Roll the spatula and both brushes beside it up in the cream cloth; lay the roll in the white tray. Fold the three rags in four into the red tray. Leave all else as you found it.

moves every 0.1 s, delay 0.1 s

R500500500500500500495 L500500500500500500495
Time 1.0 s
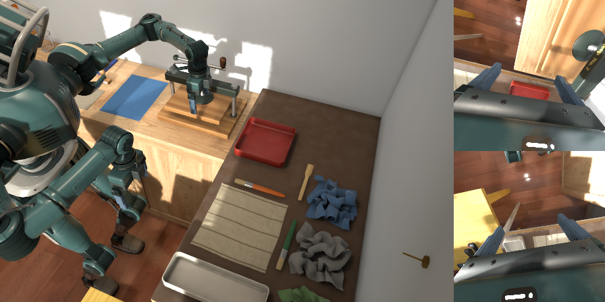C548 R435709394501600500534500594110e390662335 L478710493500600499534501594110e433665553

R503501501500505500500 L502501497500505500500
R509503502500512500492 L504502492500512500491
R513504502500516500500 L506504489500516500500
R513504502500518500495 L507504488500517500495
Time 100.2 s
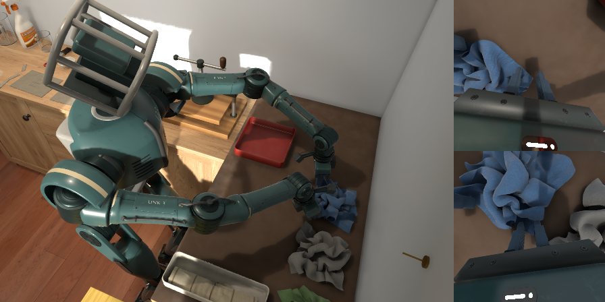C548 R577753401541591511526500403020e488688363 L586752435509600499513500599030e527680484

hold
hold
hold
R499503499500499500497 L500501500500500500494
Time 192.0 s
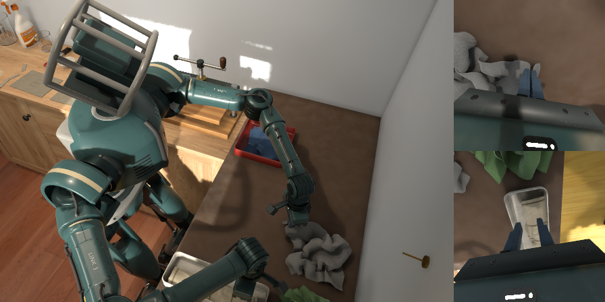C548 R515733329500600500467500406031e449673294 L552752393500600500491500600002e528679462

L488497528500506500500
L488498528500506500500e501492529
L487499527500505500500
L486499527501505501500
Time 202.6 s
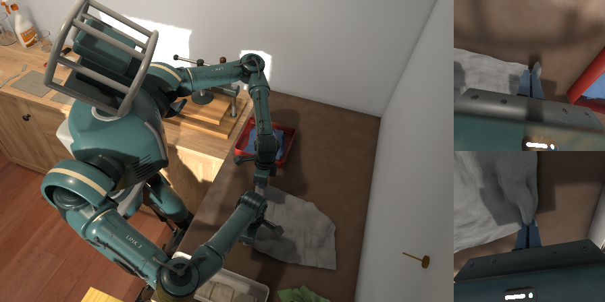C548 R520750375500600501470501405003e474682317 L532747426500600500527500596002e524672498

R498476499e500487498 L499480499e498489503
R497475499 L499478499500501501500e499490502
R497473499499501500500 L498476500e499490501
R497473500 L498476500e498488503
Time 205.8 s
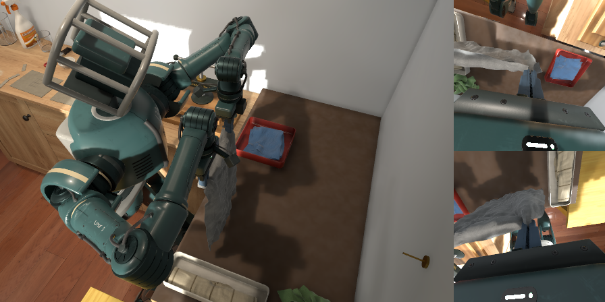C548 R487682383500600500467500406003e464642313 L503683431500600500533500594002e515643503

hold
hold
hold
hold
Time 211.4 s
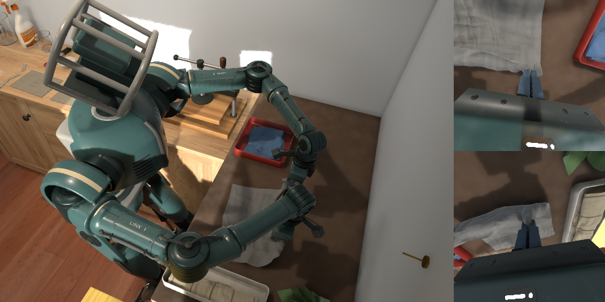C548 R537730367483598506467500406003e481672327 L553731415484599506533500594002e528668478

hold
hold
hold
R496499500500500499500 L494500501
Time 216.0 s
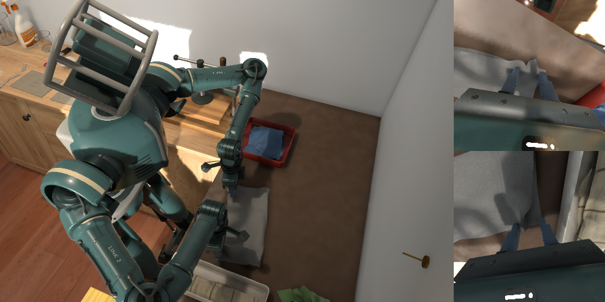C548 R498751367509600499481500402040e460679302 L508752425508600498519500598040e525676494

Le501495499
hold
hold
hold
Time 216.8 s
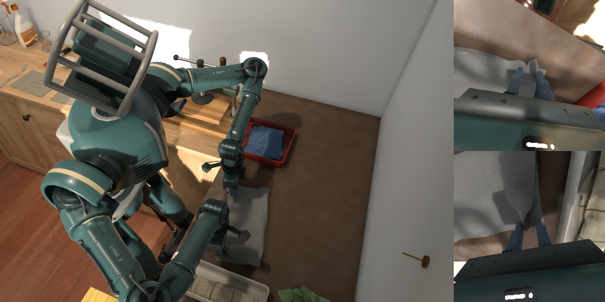C548 R498750369504600500481500402017e462679303 L508752424504600499519500598022e525675493

R501500506501500504500 L500499496500500504500
R501501506500500504500 L500500496501500503500
R501504504 L500504498501500502500
R500507501 L500507500
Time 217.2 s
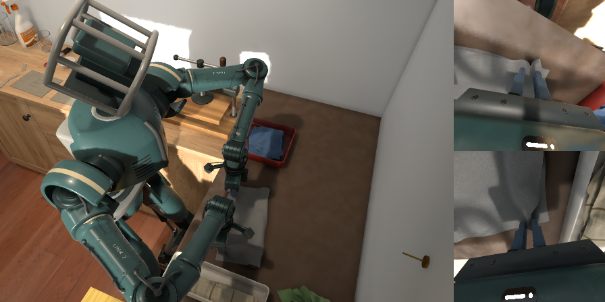C548 R498751371500600500481500402013e465680306 L508753422500600500519500598019e526675491

R500509500 L500508500
R500509500 L500508500
R500506500
L500504500
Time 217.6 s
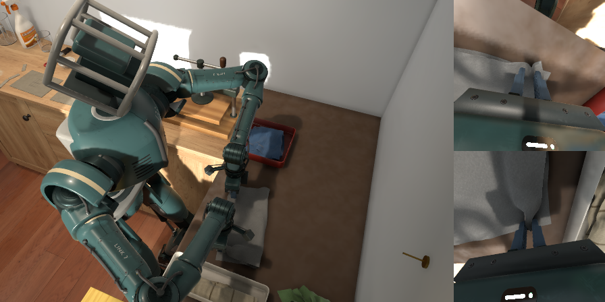C548 R498754371500600500481500402012e465681306 L508754422500600500519500598019e526676491

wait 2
R500503498500500500506 L500504501500500500503
R499503497500500500512 L501504502500500500507
R499502496 L501504502
R499502497500500501506e499496498 L501504502500500500504
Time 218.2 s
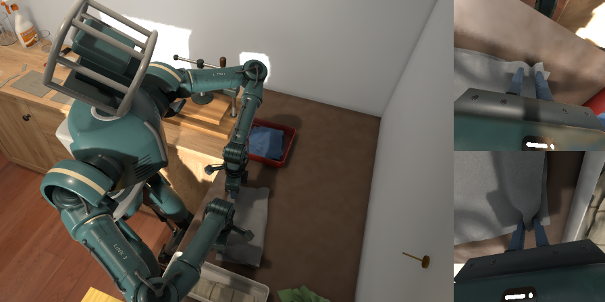C548 R498754370501600500481500402024e464681305 L508754423500600500519500598025e525676492

R499502496 L501504503
R499502497500500500506 L501504503501500500505
R499502496 L501504503501500500500
R499502496500500501505 L501504502500500500504
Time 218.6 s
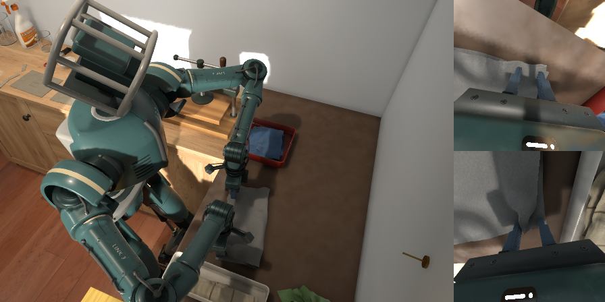C548 R498754369501600500481501402036e463680304 L508754423500600500519500598033e525676493

R499502496 L501504503
R500502497 L501504503
R500502497
hold
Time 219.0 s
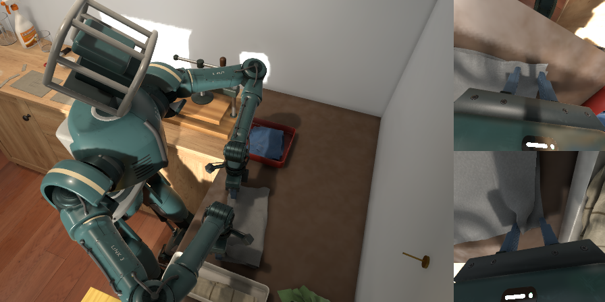C548 R498754368500600501481501402041e462680304 L508754424500600499519501598036e525676494

hold
hold
R500497499
R500492500499500500490
R501493503
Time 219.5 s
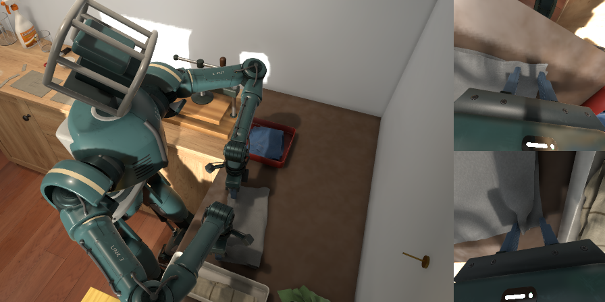C548 R498752368500600500481500402035e462679304 L508754424500600499519501598036e525676494

R501497505500500500487
R501499505
R501500506500500500490
R501500506
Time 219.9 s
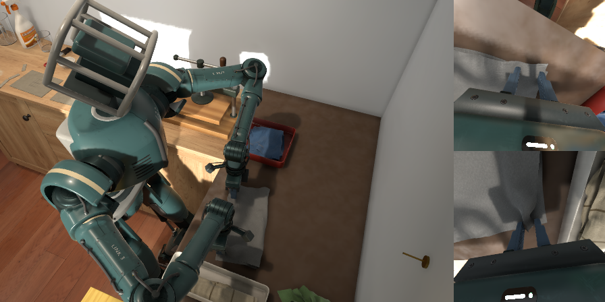C548 R498751370500600500481500402014e464679305 L508754424500600499519501598036e525676494

R501500505
R501503503
R500507501
R500509500
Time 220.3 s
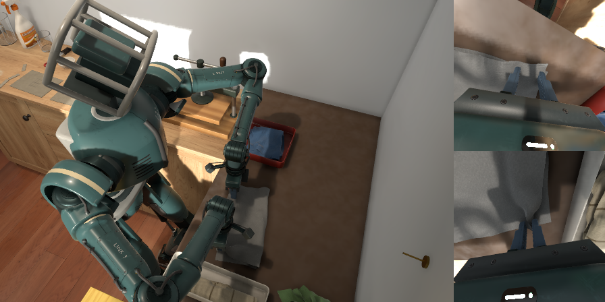C548 R498753371500600500481500402013e465680306 L508754424500600499519501598036e525676494

R500508500
R500505501
R500505500500500500505
R500505499
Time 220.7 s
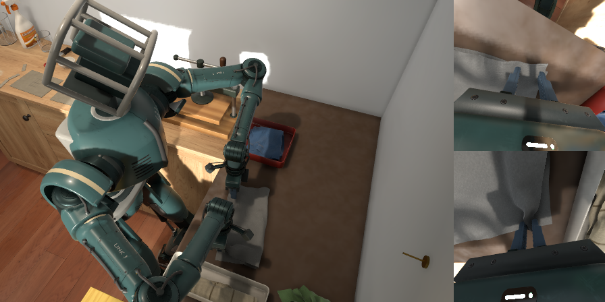C548 R498754371501600500481501402016e465681306 L508754424500600499519501598036e525676494

R500505497500500501507
R499505496
R499505496499500501506
R499505495
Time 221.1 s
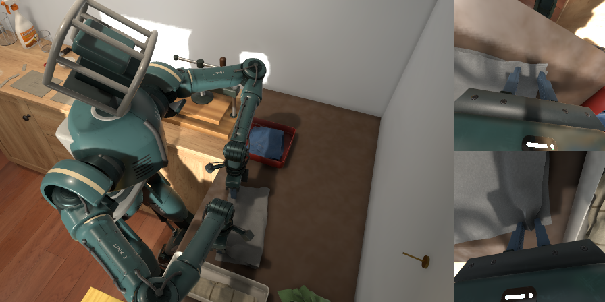C548 R498754370500600500481500402028e465681306 L508754424500600499519501598036e525676494

R499505495500500500507
R499505495
R499505496500501501506
R499505495
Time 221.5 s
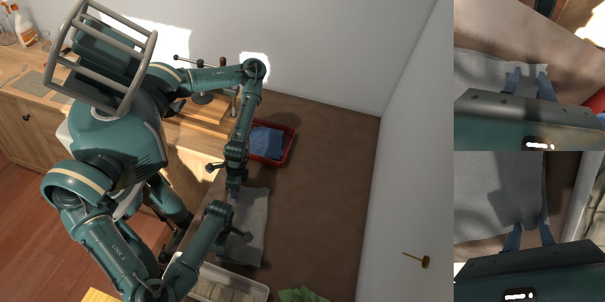C548 R498754369500600501481501402039e463681305 L508754424500600499519501598036e525676494

R499505495
hold
hold
hold
R500495496 L500495501
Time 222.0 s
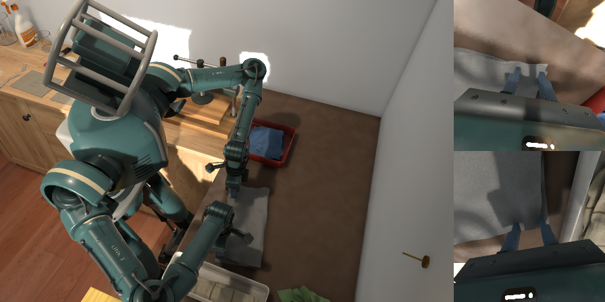C548 R498754369500600501481501402039e463681304 L508754424500600499519501598036e525676494

R501484494 L501487501501500500503
R505475492 L502482498
R507474489500499500497 L501482496500500500504
R512477484500497500500 L502484492
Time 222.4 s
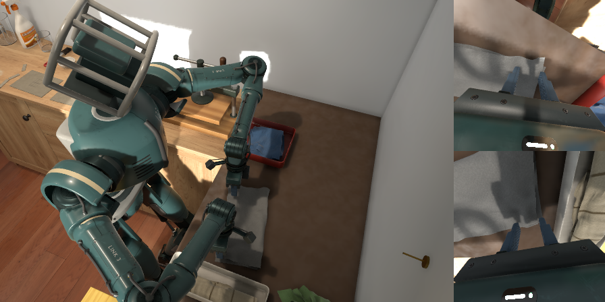C548 R500744364500600500482500402037e461676302 L509747423500600499519501598043e525673494

R516480480500496500497 L503487490501500500504
R519482478500494500500 L504490487
R521485476500493500497 L504492484500500500504
R523489476500493500500e498491499 L505494482
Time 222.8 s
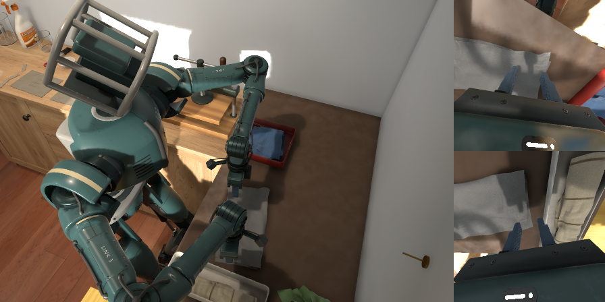C548 R507737355500600501489501401031e458672299 L510743418500600500519500598051e526671489

R524492476499494500497 L505497481500500500505
R526495477499494500500 L506499479
R527497478500493500497 L505500477500500500504e504498479
R528499478500493499500 L505501476e503498476
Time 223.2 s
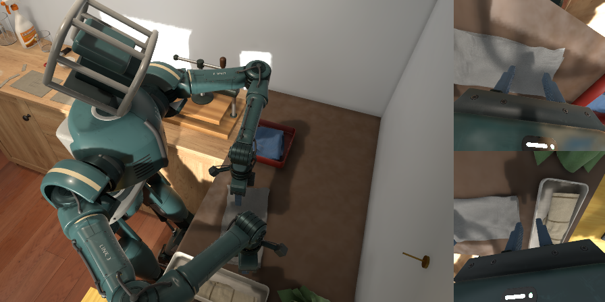C548 R520734344499600500501500400025e459670300 L513742407500600500519500598060e528670480

R528501480500494499496 L506502476500500500504
R529503482500494500500 L506503476
R530505484500493500497 L505504476499500500505
R529507485500493499500 L504507478
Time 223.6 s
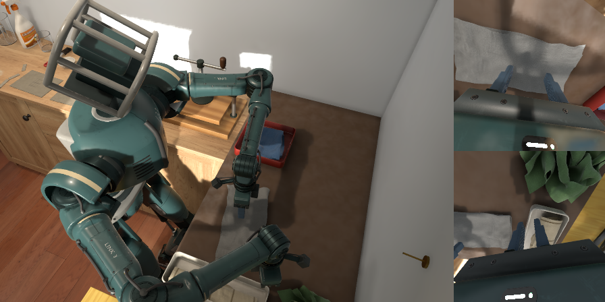C548 R532735336499600500511501401018e464672304 L515744397499600500519500598069e529672470

R529508488500493499496 L504508480
R526510492500492500500 L503510485
R523511496499493500500 L502512490
R514507498499496499500 L501508496
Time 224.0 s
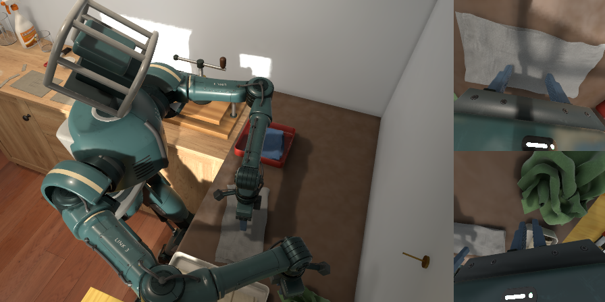C548 R543740332499600500521500402014e471675311 L516748391499600500519500598069e528675463

hold
L500500500
hold
L500502500
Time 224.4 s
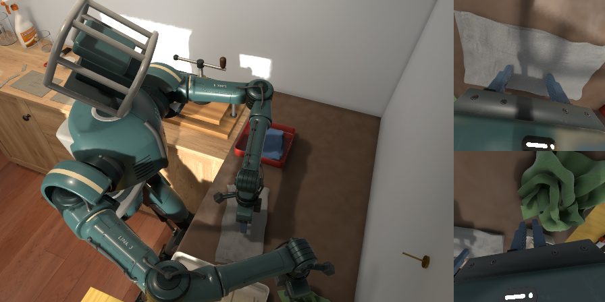C548 R543740332500600500521500402014e471675312 L516748391500600500519500598069e528675463

L500511500
L500519500
L500518500
L501512500
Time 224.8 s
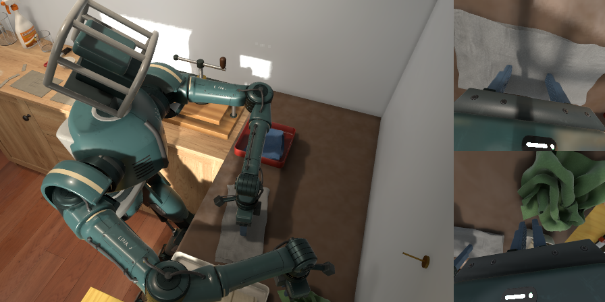C548 R543740332500600500521500402014e471675312 L516754391500600500519500598069e528679462

L500506500
hold
hold
L500504501501500500490
L500504501501500500490
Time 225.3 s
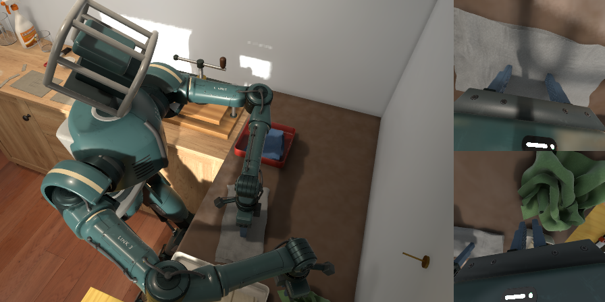C548 R543740332500600500521500402014e471675312 L516755391500600499519501598065e528679462

hold
hold
L500504501501500500490
L500504501501500500490
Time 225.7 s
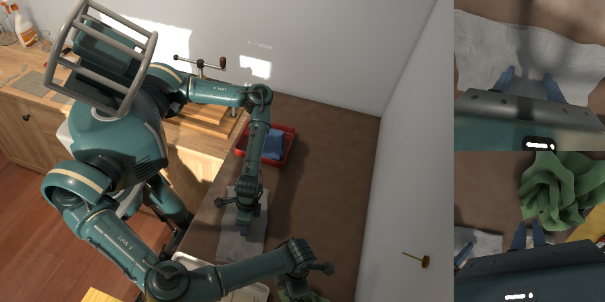C548 R543740332500600500521500402014e471675312 L516755391500600499520501598055e528679462

L500504502501500500503
hold
L500504501501500500490
L500504501501500500490
